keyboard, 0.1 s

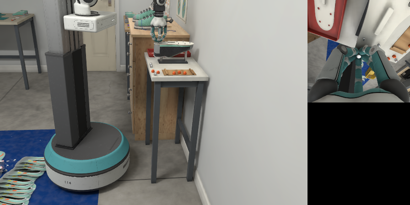R 42 410 1829, 0 100 0, -42 0 -91, 13, tips 0 -15 145, 14 -5 145, 8 12 145, -9 11 145, -14 -6 145. Camera 1379, 1 43 90, 100 -3 0

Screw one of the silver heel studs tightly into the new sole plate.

> e10 x13 thumb 0 -2 1 index 2 0 2 middle 0 1 1 ring -1 2 2 little -2 1 1
